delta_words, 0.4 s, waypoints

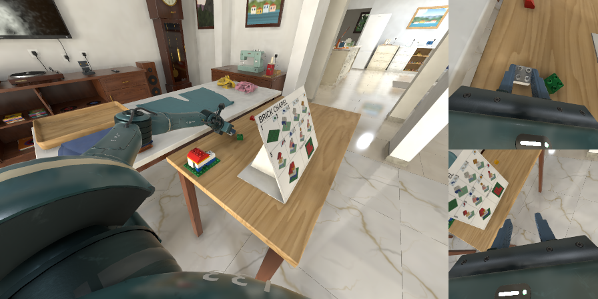R 509 83 103, 11 65 76, 99 1 -14, 45. L 37 414 717, 52 63 58, 75 0 -67, 30. Base. Head 38 37. Camera 1200, 0 61 80, 100 0 0

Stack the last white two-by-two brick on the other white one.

R near 1 L left 13 up 55 near 28 tipaway 1 close 12 B500500500 E500500
